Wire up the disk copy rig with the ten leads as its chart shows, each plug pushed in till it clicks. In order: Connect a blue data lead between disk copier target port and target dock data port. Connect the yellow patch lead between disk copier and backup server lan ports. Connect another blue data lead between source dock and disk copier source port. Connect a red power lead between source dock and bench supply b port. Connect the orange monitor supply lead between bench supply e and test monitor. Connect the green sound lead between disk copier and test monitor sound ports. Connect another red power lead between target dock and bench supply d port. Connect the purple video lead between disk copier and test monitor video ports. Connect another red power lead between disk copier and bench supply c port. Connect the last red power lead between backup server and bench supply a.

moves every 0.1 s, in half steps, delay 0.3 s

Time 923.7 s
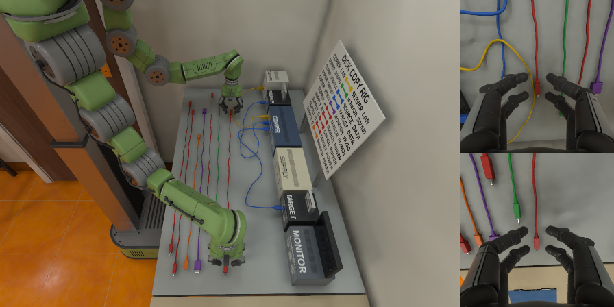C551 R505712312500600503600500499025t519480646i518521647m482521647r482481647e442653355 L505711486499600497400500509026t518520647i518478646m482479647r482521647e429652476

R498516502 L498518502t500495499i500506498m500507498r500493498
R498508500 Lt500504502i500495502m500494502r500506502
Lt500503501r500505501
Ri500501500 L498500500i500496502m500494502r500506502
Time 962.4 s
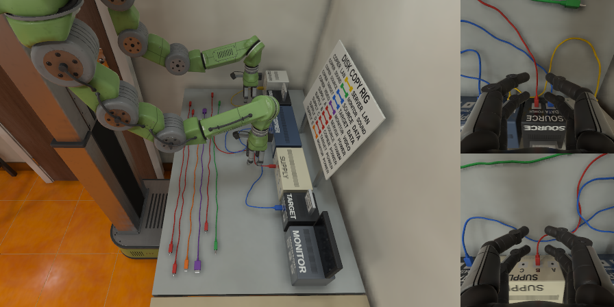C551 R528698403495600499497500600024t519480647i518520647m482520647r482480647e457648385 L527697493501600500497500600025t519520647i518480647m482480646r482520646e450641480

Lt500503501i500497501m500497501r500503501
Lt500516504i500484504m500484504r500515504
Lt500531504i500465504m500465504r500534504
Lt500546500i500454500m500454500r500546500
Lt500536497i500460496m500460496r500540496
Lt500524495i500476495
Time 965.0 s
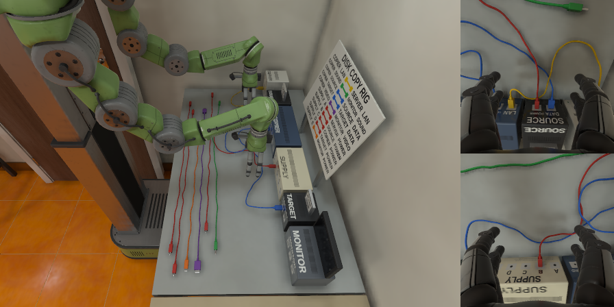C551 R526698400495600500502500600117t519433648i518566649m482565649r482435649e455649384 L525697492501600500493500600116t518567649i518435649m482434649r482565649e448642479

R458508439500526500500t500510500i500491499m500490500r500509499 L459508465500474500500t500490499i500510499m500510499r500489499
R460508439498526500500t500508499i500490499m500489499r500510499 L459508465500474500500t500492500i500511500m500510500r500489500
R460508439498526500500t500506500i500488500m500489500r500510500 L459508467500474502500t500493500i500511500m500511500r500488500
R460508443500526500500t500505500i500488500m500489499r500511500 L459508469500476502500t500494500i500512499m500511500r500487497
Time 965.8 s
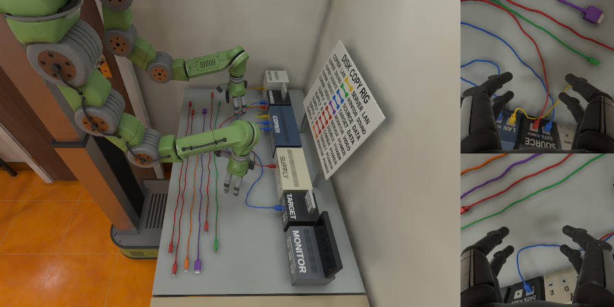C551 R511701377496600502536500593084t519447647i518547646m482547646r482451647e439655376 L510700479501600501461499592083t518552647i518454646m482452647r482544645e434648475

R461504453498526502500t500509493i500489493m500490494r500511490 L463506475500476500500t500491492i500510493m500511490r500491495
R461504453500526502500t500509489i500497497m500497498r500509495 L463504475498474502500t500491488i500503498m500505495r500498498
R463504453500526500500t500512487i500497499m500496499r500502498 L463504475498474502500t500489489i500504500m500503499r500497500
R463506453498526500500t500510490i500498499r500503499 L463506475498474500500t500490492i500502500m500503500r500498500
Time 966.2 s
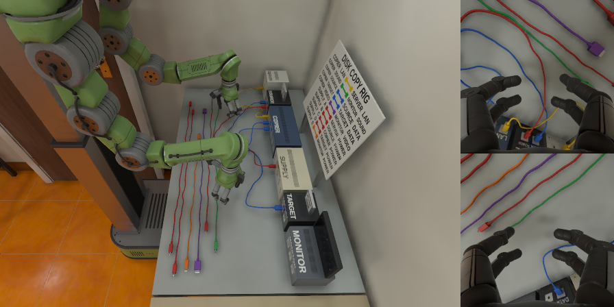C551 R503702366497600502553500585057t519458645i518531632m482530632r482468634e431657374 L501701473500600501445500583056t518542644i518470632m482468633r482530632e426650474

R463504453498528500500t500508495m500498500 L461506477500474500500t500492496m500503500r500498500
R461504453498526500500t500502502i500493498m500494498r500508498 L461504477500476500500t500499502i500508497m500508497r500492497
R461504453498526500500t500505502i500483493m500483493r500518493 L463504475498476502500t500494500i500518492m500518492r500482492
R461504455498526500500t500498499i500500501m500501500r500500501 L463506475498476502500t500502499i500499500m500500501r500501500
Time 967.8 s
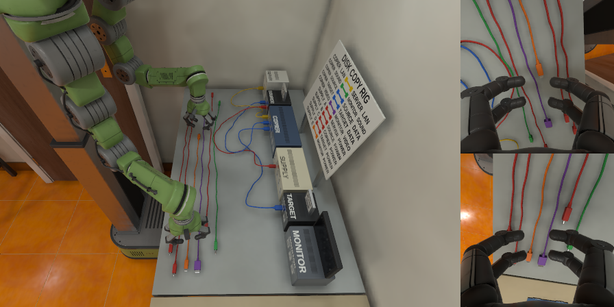C551 R472707325499600503598500521035t519474630i518525631m482525631r482475631e417659374 L470706451500600499402500521035t518525631i518475631m482475630r482525630e399653479

R497510466498518500500 L497510476498484502500
R501506476498514500500 L501508482500488500500
R498502486 L498504490
R498500496 L498502498500498500500
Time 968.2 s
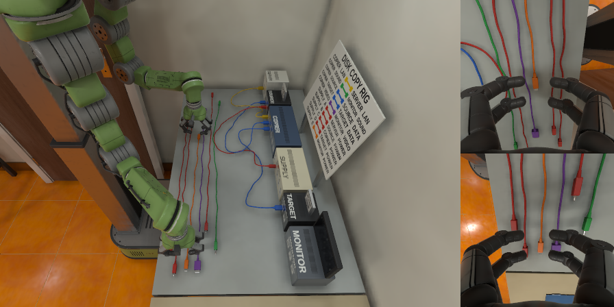C551 R470709316500600503600500505035t519474630i518525631m482525631r482475631e420659371 L468709445499600498400500506035t518525631i518475631m482475630r482525630e400654480

hold
R500498502500500500500 L500498502
hold
hold
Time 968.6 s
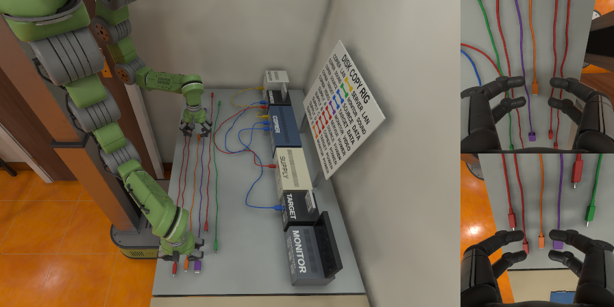C551 R470710314500600503600500502035t519474630i518525631m482525631r482475631e420659370 L468709444499600499400499503035t518525631i518475631m482475630r482525630e401655480

hold
hold
R500500504 L500500502
hold
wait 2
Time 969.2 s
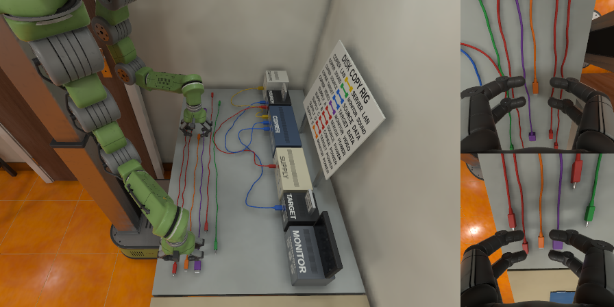C551 R470710314500600503600500502035t519474630i518525631m482525631r482475631e420659369 L469709444499600499400500503035t518525631i518475631m482475630r482525630e401655480

L500514500498496498500t500494500i500505500m500504500r500495500
L500528500498492498500
L498534500498492500500i500505500m500505500
L498532502t500502500i500501500m500500501r500499500
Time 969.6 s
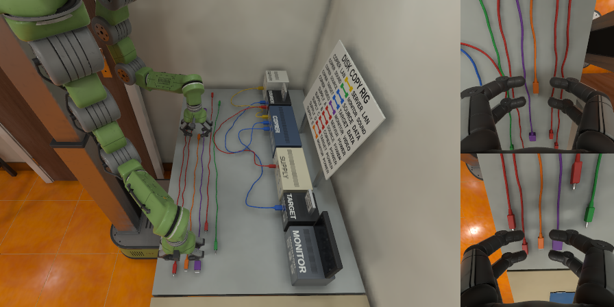C551 R471710314500600503600500502035t519474630i518525631m482525631r482475631e420659369 L469710444500600499400500502034t518525631i518475631m482475630r482525630e401655480

L498528502498498500500t500498498i500506497m500506498r500494498
L498522500498498498500t500501500i500502500m500502500r500498500
L498518500t500498499i500505498m500505498r500496498
L498516502t500494497i500511495m500511495r500489495
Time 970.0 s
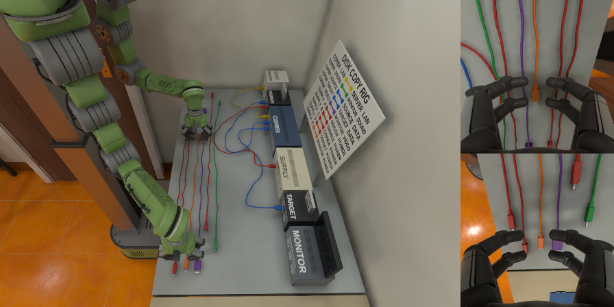C551 R471710314500600503600500502035t519474630i518525631m482525631r482475631e420659369 L469717444500600498400500498025t518521631i518479631m482478631r482521630e400656480

L496510502t500499500i500501500m500501500r500499500
L492504502t500501501i500496502m500497502r500503502
L492504502m500493504r500507504
L496506502m500496502
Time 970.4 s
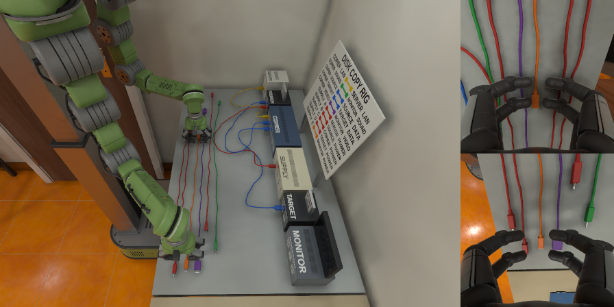C551 R471710314500600503600500502035t519474630i518525631m482525631r482475631e420659369 L469720444500600497400500497013t518517628i518487627m482486627r482513627e400656480

hold
hold
Lt500495500i500502500m500502500r500498500
L498502500t500494500i500505500m500505500r500495500
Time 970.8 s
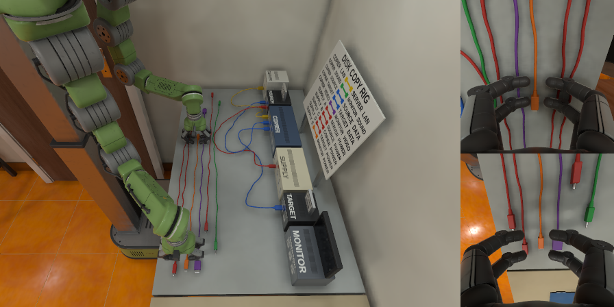C551 R471710314500600503600500502035t519474630i518525631m482525631r482475631e420659369 L468721444501600497400501497022t518519630i518481630m482481630r482519630e399656481

hold
Lt500497500i500505500m500505500r500495500
L498502502t500498500i500505500m500505500r500495500
Lt500498500i500505500m500505500
Lt500497500i500505500m500500501r500500501
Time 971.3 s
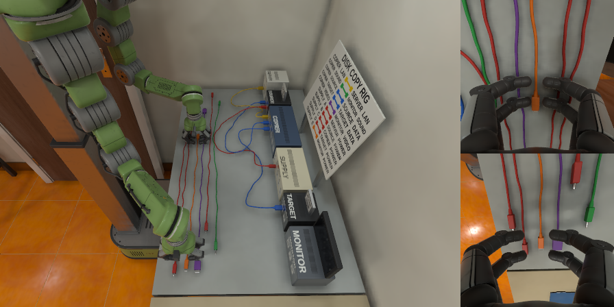C551 R471710314500600503600500502035t519474630i518525631m482525631r482475631e420659369 L468721443501600497400501497013t518514630i518485630m482484630r482515630e399656481

Lt500497500i500505500m500499500r500501500
Lt500496500i500505500
Lt500496500i500505500
Lt500496500i500505500
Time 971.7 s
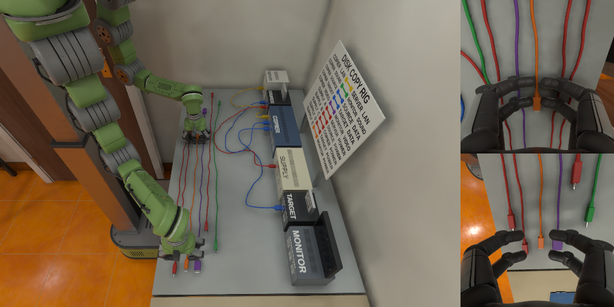C551 R471710314500600503600500502035t519474630i518525631m482525631r482475631e420659369 L468721443501600497400501497004t518511630i518491630m482487631r482513631e399656481

Lt500496500i500505500
Lt500495499i500501499
Lt500497497i500506496m500505498r500495498
Lt500490493i500516489m500515492r500485492
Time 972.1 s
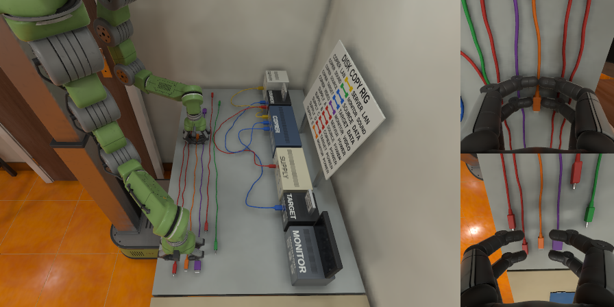C551 R471710314500600503600500502035t519474630i518525631m482525631r482475631e420659369 L468721443501600497400501497000t518508631i518494631m482486630r482514630e399656481

Lt500485488i500524481m500523485r500478485
Lt500484487i500525480m500523484r500477484
hold
hold
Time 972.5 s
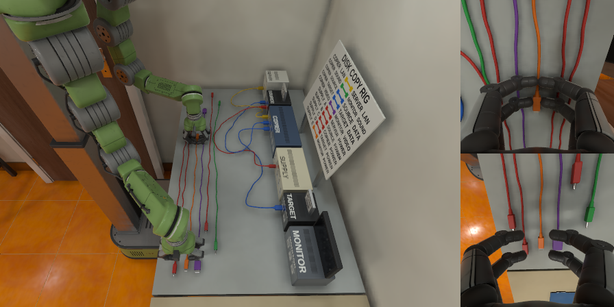C551 R471710314500600503600500502035t519474630i518525631m482525631r482475631e420659369 L468722443501600497400501497000t518508631i518494631m482488630r482512630e399656481

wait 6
L500494502
L500486502
L498476500
L498472500
L500468500
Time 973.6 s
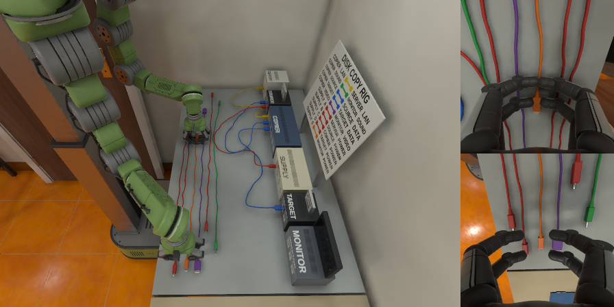C551 R471710314500600503600500502035t519474630i518525631m482525631r482475631e420659369 L468721443501600497400500497000t518507631i518495631m482488630r482512629e399656481

L500470502
L500474500
L498480500
L498486500
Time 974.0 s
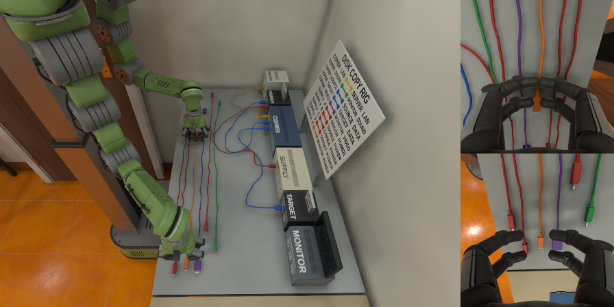C551 R471710314500600503600500502035t519474630i518525631m482525631r482475631e420659369 L468715443501600497400501497000t518507631i518495631m482488630r482512629e399655481

hold
hold
hold
R501498522 L499500520
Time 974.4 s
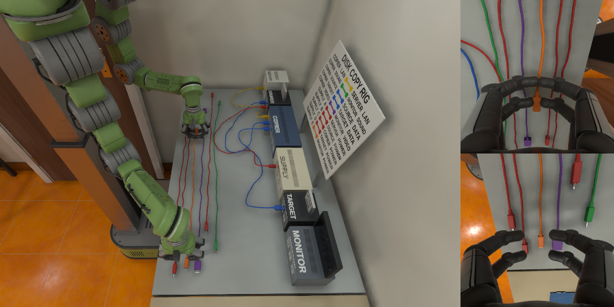C551 R471710314500600503600500502035t519474630i518525631m482525631r482475631e420659369 L468711443501600497400501497000t518507631i518495631m482488630r482512629e399655481

R503498542 L499500538
R502498548 L497500544
R501498542500502500500 L497500540
R499500526 L497500524
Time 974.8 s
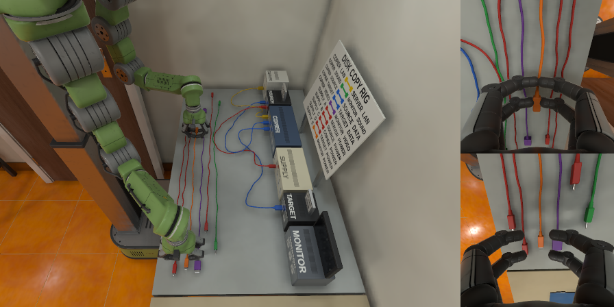C551 R471710315500600503600500502035t519474630i518525631m482525631r482475631e420659370 L468711445501600497400500497000t518507631i518495631m482488630r482512629e399655481

R500500508500500500500
R500500500
hold
hold
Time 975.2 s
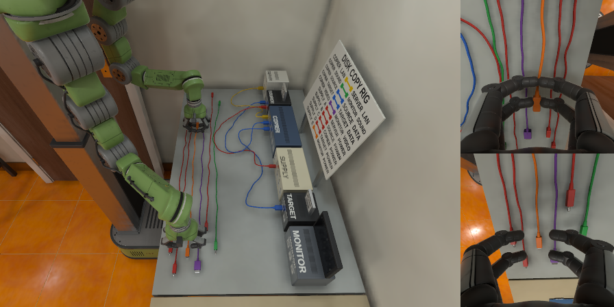C551 R471710324499600502600501501035t519474630i518525631m482525631r482475631e416660374 L468711452501600496400501497000t518507631i518495631m482488630r482512629e395654480

hold
R498502502t500502500i500499500r500501500
R500514502500498498500t500507500i500495500m500495500r500505500
R502528502500496498500
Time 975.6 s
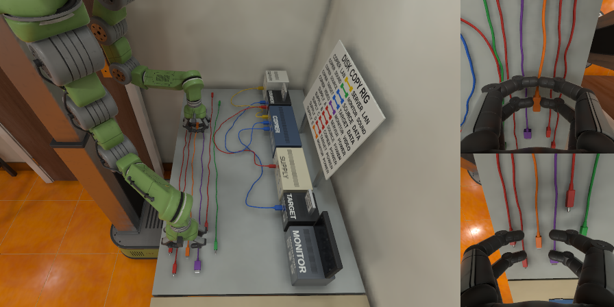C551 R472710324499600502600501501035t519474630i518525631m482525631r482475631e416660374 L468712452501600497400501497000t518507631i518495631m482488630r482512629e395654480

R502534502t500504500i500495500m500495500r500505500
R500532502500498500500t500499500i500497499m500498499r500503499
R500526500t500504497i500490495m500491495r500510495
R498520500500498498500t500501500i500499500m500499500r500501500
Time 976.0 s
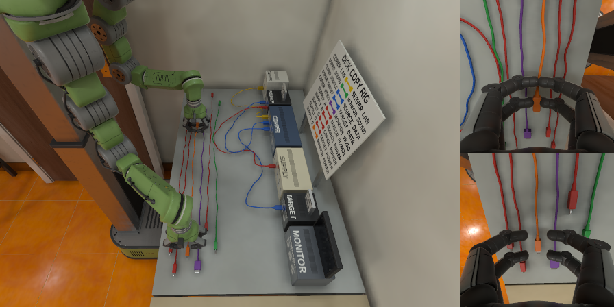C551 R472715324500600503600500503024t519481630i518521631m482521630r482479631e416660375 L468712452501600497400501497000t518507631i518495631m482488630r482512629e395654480

R498518502t500503499i500494498m500493498r500507498
R498516502t500499502i500504503m500503503r500496503
hold
Ri500504502
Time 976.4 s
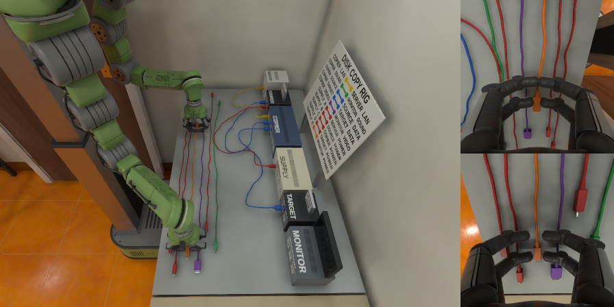C551 R472720324500600503600500504017t519482630i518516629m482517629r482484629e416660375 L468712452501600497400501497000t518507631i518495630m482488630r482512629e395654480

hold
Rt500506500i500495500m500495500r500505500
R498502500m500495500
Rt500506500m500495500
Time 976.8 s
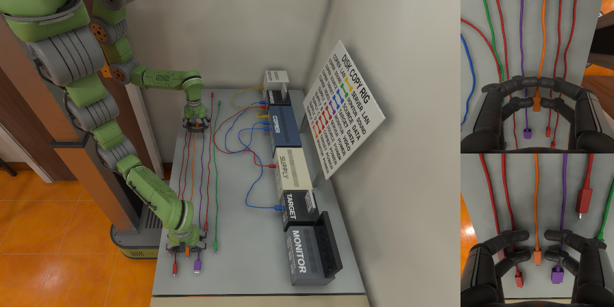C551 R472721324500600503600500504021t519482631i518518631m482518631r482482631e416660375 L468712452501600497400501497000t518507631i518495630m482488630r482512629e395654480

Rt500504500i500495500m500495500r500505500
Ri500495500m500495500r500505500
Rt500503500i500495500m500499500r500501500
Rt500503500i500495500m500501500r500499500
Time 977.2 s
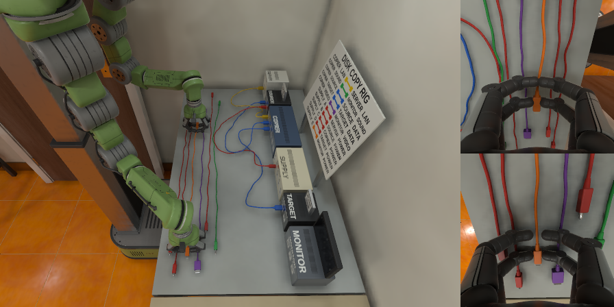C551 R472721324500600503600499504010t519488631i518514631m482514631r482486630e416660375 L468712452501600497400501497000t518507631i518495630m482488630r482512629e395654480

R500502502t500504500i500495500
Rt500504500i500495500
Rt500504499i500494499 L500498502
Rt500505499i500494499
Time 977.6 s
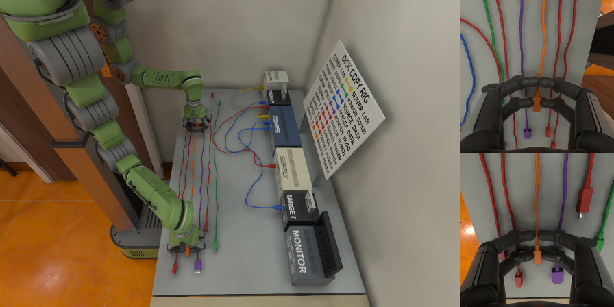C551 R472721324500600502600499504000t519492631i518508631m482514631r482487631e416660375 L468712452501600497400501497000t518507631i518495630m482488630r482512629e395654480

Rt500503497i500495496m500496498r500504498
Rt500509493i500485490m500486492r500514492 Li500524481
Rt500515488i500477482m500478485r500522485
Rt500517487i500475480m500477484r500523484
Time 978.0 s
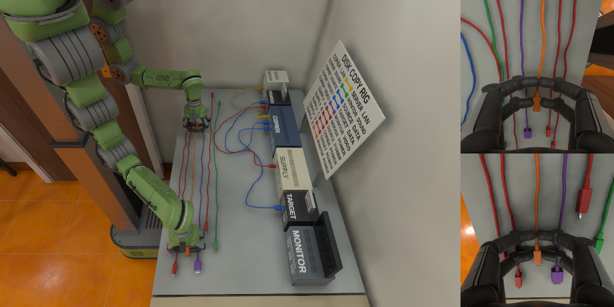C551 R472721324500600503600499504000t519493632i518507632m482514631r482486631e416660375 L468711452501600497400501497000t518507631i518495630m482488630r482512629e395654480

L498500500
hold
hold
hold
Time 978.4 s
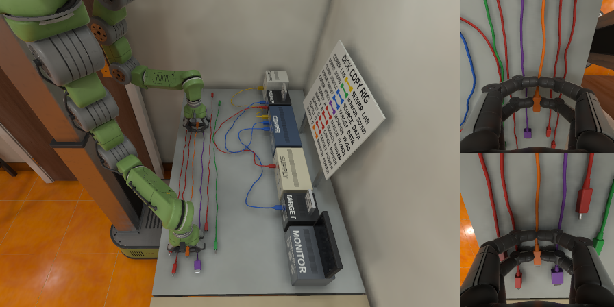C551 R472722324500600503600500504000t519493631i518506631m482512629r482488630e416660375 L468711452501600497400501497000t518507631i518495630m482488630r482512629e395654480

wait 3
R498496500
R498490500
R500482502
R500472506
R500468512
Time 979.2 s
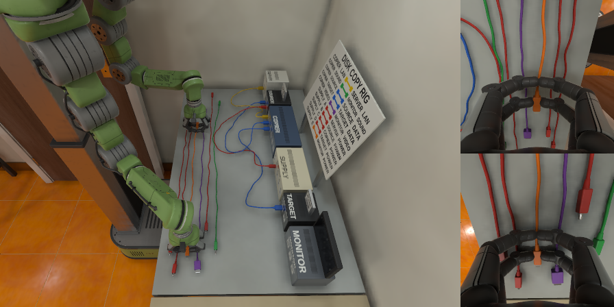C551 R472721324500600503600500504000t519493631i518506631m482512629r482488630e416660375 L468711452501600497400501497000t518507631i518495630m482488630r482512629e395654480

R497468516
R497472516
R500474514
R500484510
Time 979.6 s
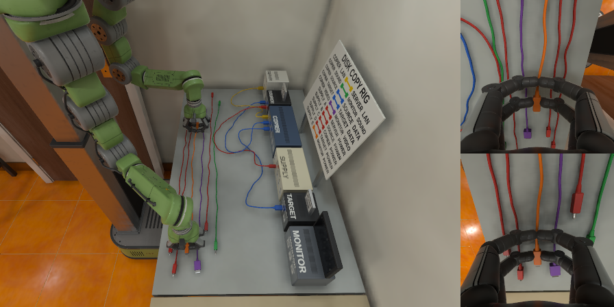C551 R472716325501600503600499504000t519493631i518506631m482512629r482488630e415660375 L468711452501600497400501497000t518507631i518495630m482488630r482512629e395654480

R498492506
hold
hold
R500500500
